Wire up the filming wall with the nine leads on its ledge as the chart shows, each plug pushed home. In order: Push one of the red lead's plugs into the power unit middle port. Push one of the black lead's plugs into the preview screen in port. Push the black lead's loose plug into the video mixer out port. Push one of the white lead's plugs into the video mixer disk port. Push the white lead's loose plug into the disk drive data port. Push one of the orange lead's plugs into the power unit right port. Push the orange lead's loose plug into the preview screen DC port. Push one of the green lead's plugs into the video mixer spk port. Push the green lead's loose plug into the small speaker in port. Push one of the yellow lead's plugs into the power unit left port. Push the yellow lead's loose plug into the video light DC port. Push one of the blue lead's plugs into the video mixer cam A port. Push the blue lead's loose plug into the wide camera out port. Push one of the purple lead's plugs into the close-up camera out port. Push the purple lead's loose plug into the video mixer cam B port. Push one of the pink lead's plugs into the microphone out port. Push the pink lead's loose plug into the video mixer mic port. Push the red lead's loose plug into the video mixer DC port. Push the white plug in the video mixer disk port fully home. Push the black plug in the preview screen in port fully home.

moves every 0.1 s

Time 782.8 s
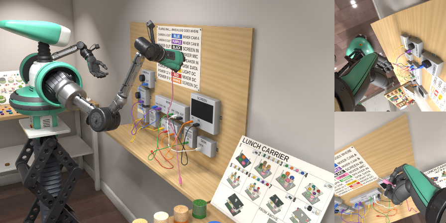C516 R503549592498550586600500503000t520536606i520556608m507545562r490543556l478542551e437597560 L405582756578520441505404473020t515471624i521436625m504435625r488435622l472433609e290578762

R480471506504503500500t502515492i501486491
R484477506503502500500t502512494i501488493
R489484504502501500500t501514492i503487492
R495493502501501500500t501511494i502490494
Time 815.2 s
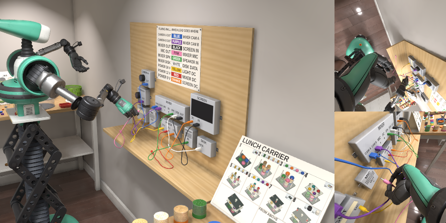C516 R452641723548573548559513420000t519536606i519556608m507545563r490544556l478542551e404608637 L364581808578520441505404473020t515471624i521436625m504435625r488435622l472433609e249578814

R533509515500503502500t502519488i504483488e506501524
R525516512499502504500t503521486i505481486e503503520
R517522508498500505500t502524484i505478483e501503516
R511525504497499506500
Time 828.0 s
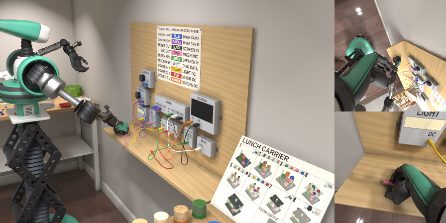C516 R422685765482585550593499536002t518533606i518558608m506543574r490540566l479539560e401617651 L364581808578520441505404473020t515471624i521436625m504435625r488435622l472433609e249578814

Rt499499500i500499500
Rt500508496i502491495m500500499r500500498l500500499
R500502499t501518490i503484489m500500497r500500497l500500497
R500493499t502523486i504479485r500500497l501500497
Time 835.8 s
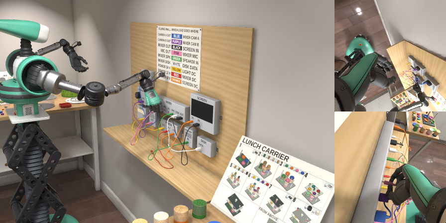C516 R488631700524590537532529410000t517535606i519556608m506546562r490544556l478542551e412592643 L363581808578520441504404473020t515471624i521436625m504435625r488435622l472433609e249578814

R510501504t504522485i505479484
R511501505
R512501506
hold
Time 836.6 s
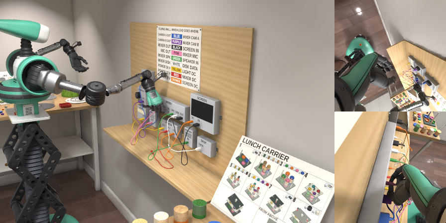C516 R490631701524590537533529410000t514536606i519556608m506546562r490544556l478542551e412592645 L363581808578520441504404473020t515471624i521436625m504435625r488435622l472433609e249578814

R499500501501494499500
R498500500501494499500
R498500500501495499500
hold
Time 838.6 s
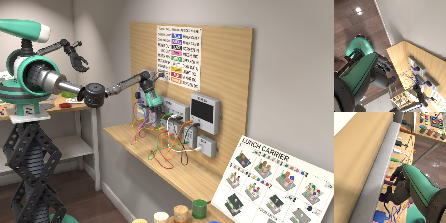C516 R489631701522589541541530414007t517531606i518563608m506543573r490541564l478540558e411592640 L364582808578520441505404473020t515471624i521436625m504435625r488435622l472433609e249578814

R489487490500500498500r500500502e497494482
R479482482499498495500l501500501e492492467
R470481475498496493500
R464485471497493492500
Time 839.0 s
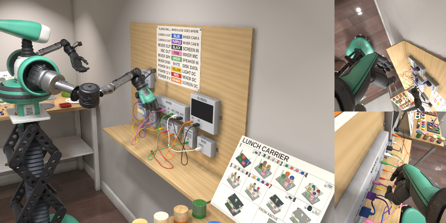C516 R479624692528587540546524415007t517531606i518563608m506543574r490541566l479540559e408590627 L364582808578520441505404473020t515471624i521436625m504435625r488435622l472433609e249578814

R461491470496491491500
R460501469496488492500
R460509470495485493500
R463516473495483494500
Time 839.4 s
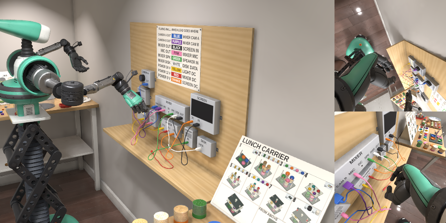C516 R463625679531586540564512424007t517531606i518563608m506543574r490541566l479540559e395582605 L364581808578520441505404473020t515471624i521436625m504435625r488435622l472433609e249578814

R467521476496482494500
R474524481497482495500
R480526486498482497500
R487528491499482497500
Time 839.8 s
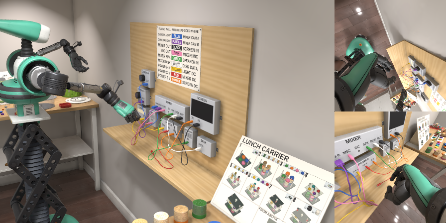C516 R453635672526585545582505443007t517531606i518563608m506543574r490541566l479540559e381569593 L364581808578520441505404473020t515471624i521436625m504435625r488435622l472433609e249578814

R493530495499481498500
R498532498499481498500
R502533500499482498500
R504533501499482499500
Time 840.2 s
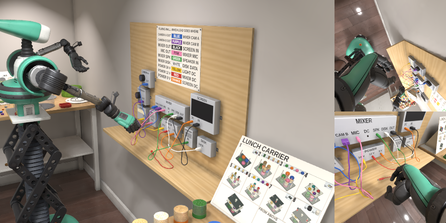C516 R452647671517585549593502464007t517531606i518563608m506543574r490541566l479540559e379567592 L364581808578520441505404473020t515471624i521436625m504435625r488435622l472433609e249578814

R506532502499482499500
R509530503500483499500
R513529503500484499500
R517527503500485499500
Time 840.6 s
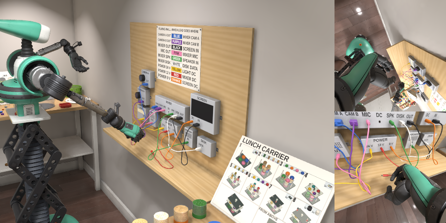C516 R455662673504585552600501492007t517531606i518563608m506543574r490541566l479540559e383573594 L364581808578520441505404473020t515471624i521436625m504435625r488435622l472433609e249578814

R520525504500486499500
R519521503500488500500
R517516503500490500500
R516513503500492499500
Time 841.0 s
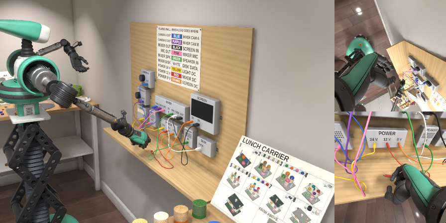C516 R462671674494585552600501509007t517531606i518563608m506543574r490541566l479540559e388582599 L364581808578520441505404473020t515471624i521436625m504435625r488435622l472433609e249578814

R515511502500493499500e514507511
R513509501500495499500e513503511
R513507500499496499500
R511509500499495500500
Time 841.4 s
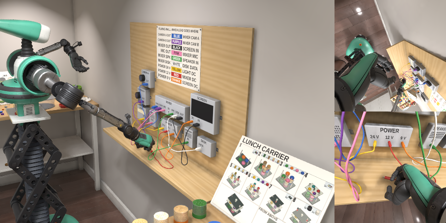C516 R467675675491586551599500517007t517531606i518563608m506543574r490541566l479540559e393585603 L364582808578520441505404473020t515471624i521436625m504435625r488435622l472433609e249578814

R512507500499495500500
R513508501500494500500
R518510503500493500500
R518511502500493500500
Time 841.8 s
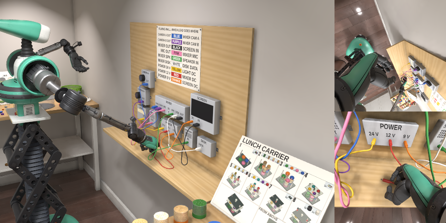C516 R473679676486585550597501526007t517531606i518563608m506543574r490541566l479540559e395593608 L364581808578520441505404473020t515471624i521436625m504435625r488435622l472433609e249578814

R511506501
R503502500
hold
hold
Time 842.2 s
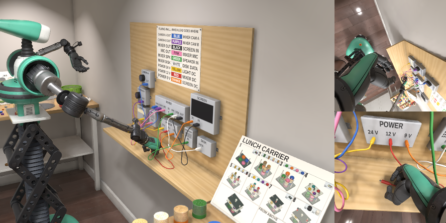C516 R475680677485585550596501528007t517531606i518563608m506543574r490541566l479540559e395596611 L364582808578520441505404473020t515471624i521436625m504435625r488435622l472433609e249578814

hold
R504507501500501500500
R508515501501502500500
R506517502
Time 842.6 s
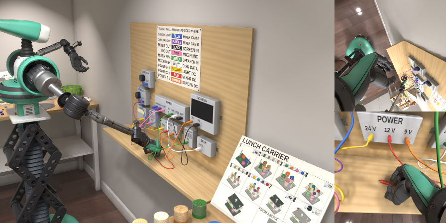C516 R477684677486585551596500526007t517531606i518563608m506543574r490541566l479540559e396599613 L364582808578520441505404473020t515471624i521436625m504435625r488435622l472433609e249578814

R503512500
R500506500
hold
hold
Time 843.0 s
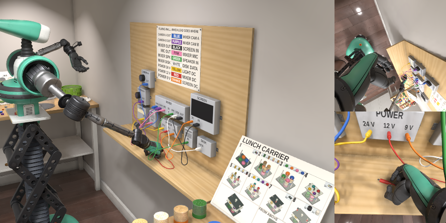C516 R477686677486585551597500526006t518532606i518563607m506543574r490541566l479540559e396602615 L364581808578520441505404473020t515471624i521436625m504435625r488435622l472433609e249578814

R500502500
hold
Rt499502500i500497500
R500502501t499504500i500495500
R500503501
Ri501495500
R499503501t499502501i500496501
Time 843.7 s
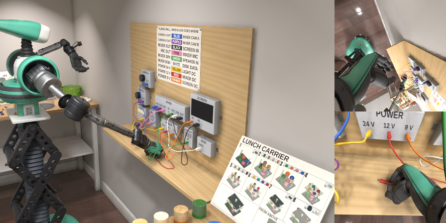C516 R477686677486585551597500526001t518535606i518559607m506543574r490541566l479540559e396602615 L364581808578520441505404473020t515471624i521436625m504435625r488435622l472433609e249578814

Ri500496501
Rt499502500i500495500
Rt500503500
R499501501t500503498i501496497
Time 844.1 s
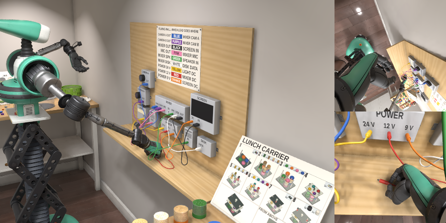C516 R477686677486585551597500526000t518536606i519554608m506543574r490541566l479540559e396602615 L364581808578520441505404473020t515471624i521436625m504435625r488435622l472433609e249578814

R499493501t501512493i503488492m500500498r500500497l500500498
R499482500t503520487i505481486m500500497
R500472499t502518489i504483488m500500497r500500497l500500497
R499470500t501514492i503486491m500500497r500500497
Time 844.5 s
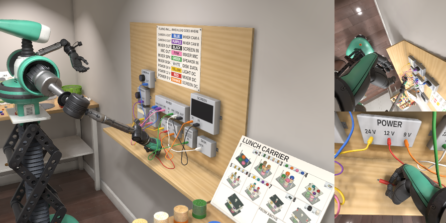C516 R477680677486585551597500526000t518538606i519553608m506543571r490541563l479540557e396597612 L364582808578520441505404473020t515471624i521436625m504435625r488435622l472433609e249578814

R500480500500500500500t502516490i504484489m500500497r500500497l501500498
R500492500t502519488i504482487m500500497r500500497l501501498
R500499501500500500500t502518489i504483488m500500497r500500497l500501498
Rt501514492i503486491m500500497l500500498
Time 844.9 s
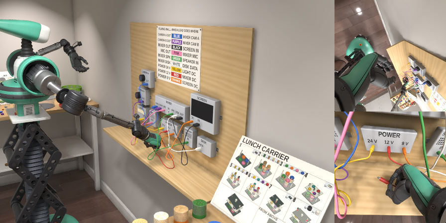C516 R477674677486585551597500526000t518538606i519552608m507543567r490541560l479540554e396594610 L364581808578520441505404473020t515471624i521436625m504435625r488435622l472433609e249578814

Rt501511494i502489493m500500497r500501497l500500498
Rm500500497l500501498
Rm500501498
Rr499501499l500501499
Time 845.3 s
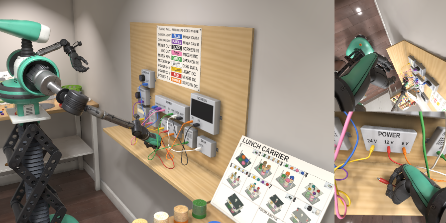C516 R477674677487585551597500526000t518538606i520552608m507544563r491541557l479541552e396594610 L364581808578520441505404473020t515471624i521436625m504435625r488435622l472433609e249578814

hold
R499499500500501500500
R492492498500505502500
R484486496499509504500
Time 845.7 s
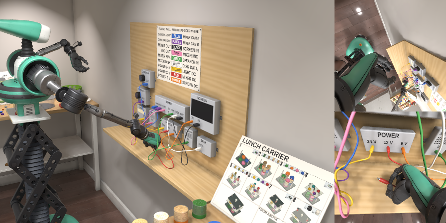C516 R475673677487585551598502521000t518538606i520552608m507544563r490542556l478542551e395592609 L364582808578520441505404473020t515471624i521436625m504435625r488435622l472433609e249578814

R479482495500511506500t501513493i502488492m500501500r500501499
R478482496501512506500t502515491i503486490
R478481496501513507500t502518488i503483487
R477478496501515508500t503520486i505481485
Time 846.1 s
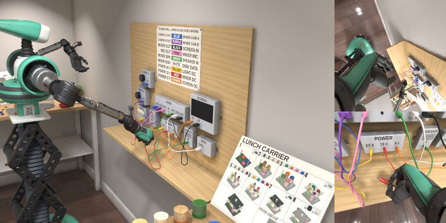C516 R466665675489584553599511503000t518538606i519552608m507545563r490543556l478542551e391582601 L364581808578520441505404473020t515471624i521436625m504435625r488435622l472433609e249578814

R479474495501517508500t503522484i505479483
R483472496501518507500t503523483
R487470497502517508500i505479483
R492468498502517508500
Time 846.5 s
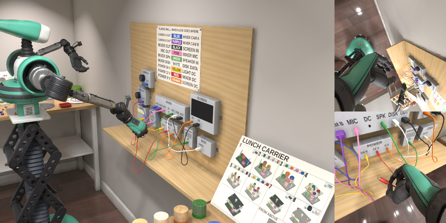C516 R460653673495582557595521478000t517538606i519551608m507545563r490543556l478542551e384575595 L364581808578520441505404473020t515471624i521436625m504435625r488435622l472433609e249578814

R496466499503517508500
R500465500504517508500
R505465502504517508500
R508468503504517507500
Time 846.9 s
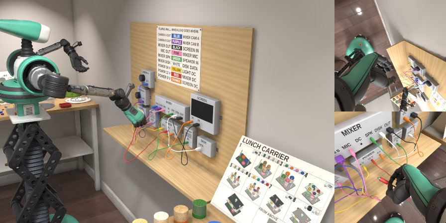C516 R460640673500580560586531459000t517538606i519551608m507545563r490543556l478542551e382572594 L364581808578520441505404473020t515471624i521436625m504435625r488435622l472433609e249578814

R512472505504516507500
R516478507505516507500
R522485511505517506500
R529494515505517505500
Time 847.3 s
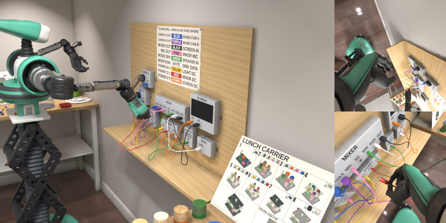C516 R469630677510576565568543440000t517538606i519551608m507545563r490543556l478542551e387574597 L364581808578520441505404473020t515471624i521436625m504435625r488435622l472433609e249578814

R534500518505514504500t504522485i505480485e530510525
R534506518504510503500t504524483i505479483
R532507517502506501500i505478482
R526510515
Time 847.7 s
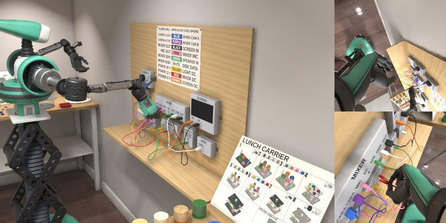C516 R481632684515573566558548434000t517539607i519552608m507545563r490543556l478542551e398578608 L364582808578520441505404473020t515471624i521436625m504435625r488435622l472433609e249578814

R520508511
R510505505
hold
hold
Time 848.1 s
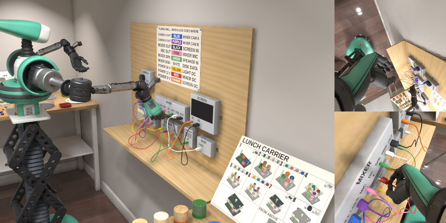C516 R486634687515573566557548434000t517539607i519552608m507545563r490543556l478542551e402580613 L364581808578520441505404473020t515471624i521436625m504435625r488435622l472433609e249578814

hold
hold
hold
hold
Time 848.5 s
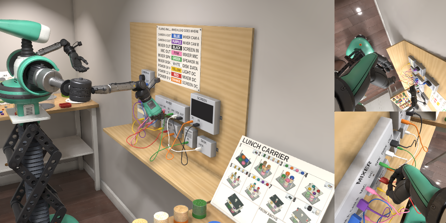C516 R486634687516573566558548434000t517539607i519552608m507545563r490543556l478542551e402580613 L364581808578520441505404473020t515471624i521436625m504435625r488435622l472433609e249578814

hold
hold
hold
hold
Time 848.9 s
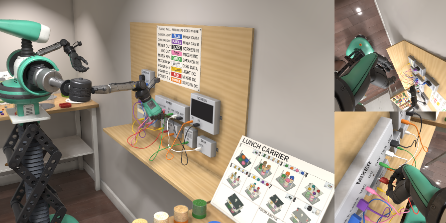C516 R486634687516573566558548434000t517539607i519552608m507545563r490543556l478542551e402580613 L364581808578520441505404473020t515471624i521436625m504435625r488435622l472433609e249578814

hold
hold
hold
hold
hold
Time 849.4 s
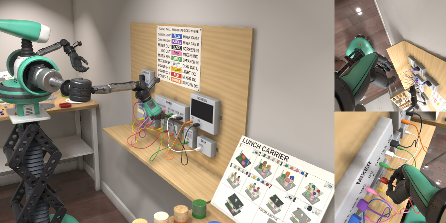C516 R486634687516573566558548434000t517539607i519552608m507545563r490543556l478542551e402580613 L364581808578520441505404473020t515471624i521436625m504435625r488435622l472433609e249578814

R500499500496501500500
R500499500492501500500
R500499501491502499500
R500500501490502499500
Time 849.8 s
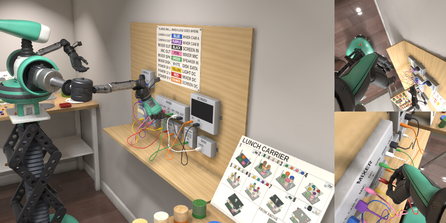C516 R486634687517578560557542429000t517539607i519552608m507545563r490543556l478542551e403580615 L364581808578520441505404473020t515471624i521436625m504435625r488435622l472433609e249578814

R500499501490502500500
R500499500490502500500
R500500500491502500500t504523484i505479483
R500500500491503500500t503519488i504483487m500500499r500501499l500501499
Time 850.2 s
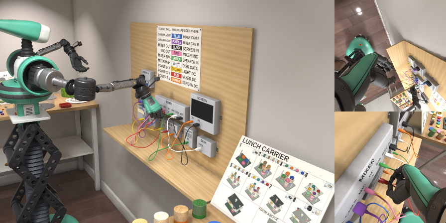C516 R486634686519586547555531422000t517539607i519552608m507545563r490543556l478542551e406580620 L364581808578520441505404473020t515471624i521436625m504435625r488435622l472433609e249578814

R500499500490503501500t502515491i503486490m500501498
R500499500490503501500t502512493i502488492
R500500500490503501500
R500500501491503501500i502488492m500499501l500499500
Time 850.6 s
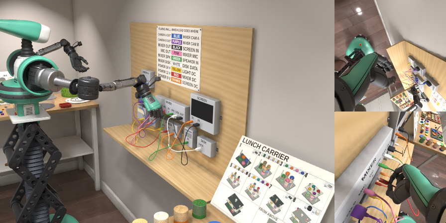C516 R487634686520592534551520416000t517538607i520552608m507546561r490543555l478543550e408581625 L364581808578520441505404473020t515471624i521436625m504435625r488435622l472433609e249578814

R500499500492503501500e505496511
R500499500493503501500
hold
hold
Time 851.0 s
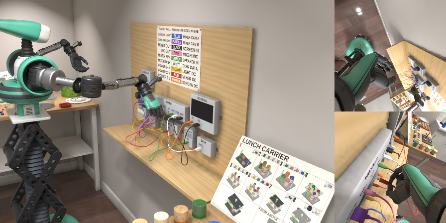C516 R487634685521595524548512413000t517538607i520552608m507545562r490543555l478542550e410580630 L364582808578520441505404473020t515471624i521436625m504435625r488435622l472433609e249578814

hold
hold
hold
hold
hold
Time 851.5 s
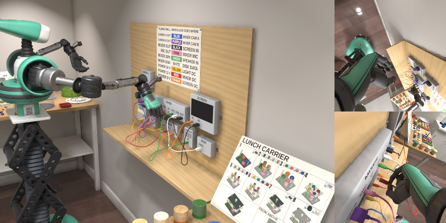C516 R487634685521595524548512413000t517538607i520552608m507545562r490543555l478542550e410580630 L364581808578520441505404473020t515471624i521436625m504435625r488435622l472433609e249578814

R504499502500502500500
R509499505499503499500
R510499505
R507500504500501500500
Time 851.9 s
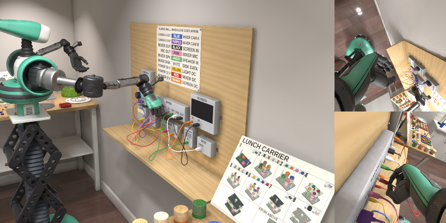C516 R489634687522595523546511412000t517538607i520552608m507545562r490543555l478542550e412580633 L364581808578520441505404473020t515471624i521436625m504435625r488435622l472433609e249578814

hold
R501499501t502514492i502487491r500500501
Rt503516490i503485489
Rt502513493i502488492
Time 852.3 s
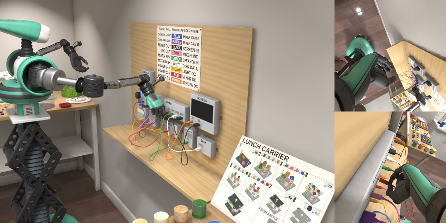C516 R490634687522595523545511411000t517538607i519552608m507545562r490543556l478542550e412580634 L364581808578520441505404473020t515471624i521436625m504435625r488435622l472433609e249578814

Rt503515491i503486490
Rt503517489i504484488
Rt503520487i504482486
Rt504522485i505480484
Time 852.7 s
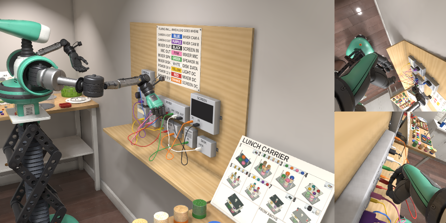C516 R490634687522595523545511412000t517538607i519552608m507545562r490543556l478542550e412580634 L364581808578520441505404473020t515471624i521436625m504435625r488435622l472433609e249578814

Rt504524483i505479482
Rt505524482i506478481
hold
hold
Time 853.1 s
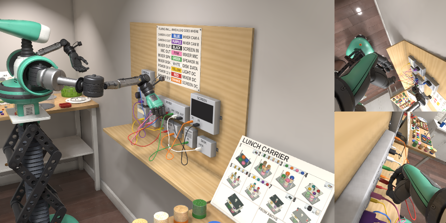C516 R490634687522595523545511412000t517539607i519552608m507545562r490543556l478542550e412580634 L364581808578520441505404473020t515471624i521436625m504435625r488435622l472433609e249578814

hold
hold
hold
hold
